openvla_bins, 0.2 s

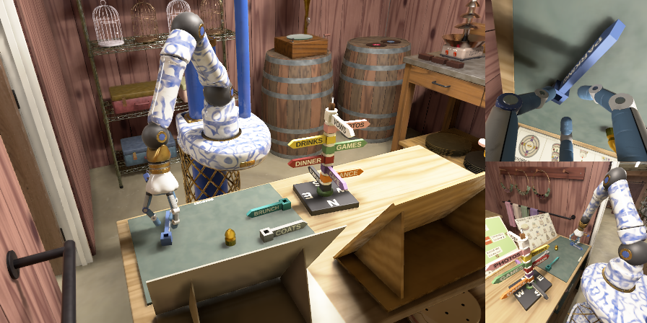R -223 172 1088, 7 97 24, 98 -11 17, 44, tips 0 -25 146, 23 13 147, -34 20 147. Base. Camera 731, -4 -88 -48

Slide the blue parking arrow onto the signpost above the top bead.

129 143 136 128 128 128 80 128 128 128 128 128 128 128 128 128 128 128 128
